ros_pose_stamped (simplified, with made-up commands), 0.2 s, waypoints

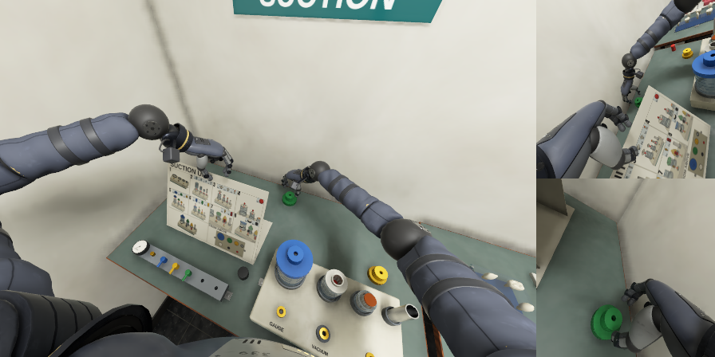R 664 10 838, 1 0 -100, 67 74 1, 54, tips 15 12 124, 24 81 125, 6 81 125, -10 40 66, -22 39 59. L 480 240 1080, 0 0 -100, -64 77 0, 34, tips 15 -22 125, 24 -71 125, 7 -71 126, -10 -41 65, -21 -39 60. Base. Camera 129 15 1472, 67 13 -73, 19 -98 0
right_pose: {position: {x: 0.6642, y: 0.0098, z: 0.8378}, orientation: {x: 0.360, y: 0.933, z: 0.003, w: 0.002}}
right_gripper: {position: 0.0538}
right_thumb: {thumb_x: 0.0149, thumb_y: 0.0125, thumb_z: 0.1244}
right_index: {index_x: 0.0240, index_y: 0.0814, index_z: 0.1250}
right_middle: {middle_x: 0.0064, middle_y: 0.0812, middle_z: 0.1254}
right_ring: {ring_x: -0.0100, ring_y: 0.0405, ring_z: 0.0660}
right_little: {little_x: -0.0216, little_y: 0.0393, little_z: 0.0594}
left_pose: {position: {x: 0.4796, y: 0.2400, z: 1.0805}, orientation: {x: -0.340, y: 0.941, z: 0.001, w: 0.000}}
left_gripper: {position: 0.0336}
left_thumb: {thumb_x: 0.0153, thumb_y: -0.0224, thumb_z: 0.1247}
left_index: {index_x: 0.0242, index_y: -0.0709, index_z: 0.1253}
left_middle: {middle_x: 0.0065, middle_y: -0.0712, middle_z: 0.1256}
left_ring: {ring_x: -0.0099, ring_y: -0.0408, ring_z: 0.0654}
left_little: {little_x: -0.0211, little_y: -0.0385, little_z: 0.0597}
base: {forward: 0.0000, left: 0.0000, turn_left: 0.000}

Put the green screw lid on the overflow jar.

right_pose: {position: {x: 0.6632, y: 0.0099, z: 0.8342}, orientation: {x: 0.360, y: 0.933, z: 0.003, w: 0.002}}
right_gripper: {position: 0.0542}
right_thumb: {thumb_x: 0.0144, thumb_y: 0.0127, thumb_z: 0.1248}
right_index: {index_x: 0.0240, index_y: 0.0812, index_z: 0.1252}
right_middle: {middle_x: 0.0064, middle_y: 0.0814, middle_z: 0.1254}
right_ring: {ring_x: -0.0099, ring_y: 0.0400, ring_z: 0.0655}
right_little: {little_x: -0.0215, little_y: 0.0388, little_z: 0.0595}
left_pose: {position: {x: 0.4796, y: 0.2402, z: 1.0803}, orientation: {x: -0.340, y: 0.941, z: 0.001, w: 0.000}}
left_gripper: {position: 0.0335}
left_thumb: {thumb_x: 0.0154, thumb_y: -0.0224, thumb_z: 0.1247}
left_index: {index_x: 0.0242, index_y: -0.0710, index_z: 0.1253}
left_middle: {middle_x: 0.0065, middle_y: -0.0712, middle_z: 0.1255}
left_ring: {ring_x: -0.0099, ring_y: -0.0404, ring_z: 0.0648}
left_little: {little_x: -0.0208, little_y: -0.0386, little_z: 0.0597}
